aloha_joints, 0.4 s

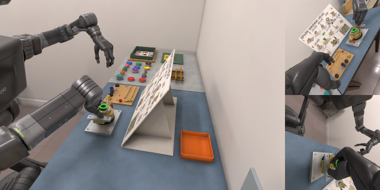R joints 90 47 -75 104 119 -65 -89, 467 -77 84, 37 33 -87, -65 76 2, 6, tips 15 31 125, 16 59 126, 7 44 72, -10 40 63, -21 39 57. L joints 92 76 -60 121 94 -75 11, 434 274 162, 0 0 -100, -81 58 0, 61, tips 15 -9 124, 24 -85 126, 6 -85 125, -10 -40 66, -21 -40 59. Torso joints 192. Base. Camera 619 -703 533, 2 87 -50, 100 -1 3
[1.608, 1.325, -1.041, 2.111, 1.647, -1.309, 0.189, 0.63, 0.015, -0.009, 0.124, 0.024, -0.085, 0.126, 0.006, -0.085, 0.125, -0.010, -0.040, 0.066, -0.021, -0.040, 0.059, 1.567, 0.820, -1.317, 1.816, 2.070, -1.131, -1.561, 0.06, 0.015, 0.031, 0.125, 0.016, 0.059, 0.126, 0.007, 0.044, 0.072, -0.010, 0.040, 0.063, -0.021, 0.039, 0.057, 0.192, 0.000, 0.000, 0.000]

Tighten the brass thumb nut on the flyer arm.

[1.606, 1.325, -1.042, 2.110, 1.645, -1.307, 0.188, 0.63, 0.015, -0.009, 0.124, 0.024, -0.085, 0.126, 0.006, -0.085, 0.125, -0.010, -0.040, 0.066, -0.022, -0.040, 0.059, 1.653, 0.904, -1.437, 2.055, 1.681, -0.854, -0.895, 0.00, 0.016, 0.048, 0.120, 0.018, 0.045, 0.121, 0.007, 0.044, 0.067, -0.009, 0.040, 0.059, -0.021, 0.040, 0.053, 0.193, 0.000, 0.000, 0.000]
